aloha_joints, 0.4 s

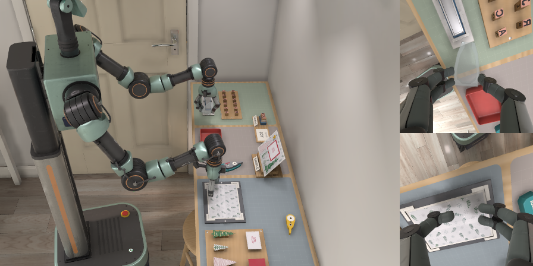R joints 19 8 91 8 -110 -65, 512 -287 817, 0 0 -100, 43 90 0, 39, tips 0 -29 129, 12 27 131, -12 27 131. L joints 40 -9 66 -8 -107 148, 607 160 864, 0 1 -100, 81 -59 -1, 39, tips 0 28 145, 12 -28 146, -12 -28 146. Torso joints 712. Base. Camera 163 -1369 2111, 19 73 -66, 97 -25 1
[0.696, -0.163, 1.158, -0.134, -1.860, 2.579, 0.31, 0.000, 0.028, 0.145, 0.012, -0.028, 0.146, -0.012, -0.028, 0.146, 0.338, 0.140, 1.586, 0.141, -1.920, -1.126, 0.31, 0.000, -0.029, 0.129, 0.012, 0.027, 0.131, -0.012, 0.027, 0.131, 0.712, 0.000, 0.000, 0.000]

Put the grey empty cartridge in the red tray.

[0.697, -0.162, 1.156, -0.134, -1.859, 2.579, 0.20, 0.000, -0.006, 0.130, 0.012, 0.000, 0.136, -0.012, 0.001, 0.136, 0.338, 0.138, 1.587, 0.139, -1.919, -1.126, 0.31, 0.000, -0.028, 0.129, 0.012, 0.027, 0.131, -0.012, 0.027, 0.131, 0.712, 0.005, -0.076, 0.232]
